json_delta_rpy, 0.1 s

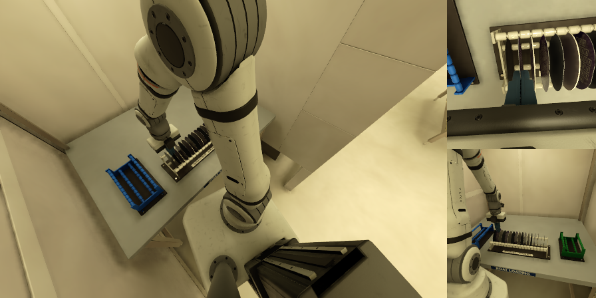R 396 158 132, 0 1 -100, 34 -94 -1, 0. Camera -14 118 682, 48 -25 -84, -46 -89 0

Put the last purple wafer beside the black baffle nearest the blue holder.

{"arm": {"position": {"x": 0.2, "y": -0.2, "z": -2.6}}}
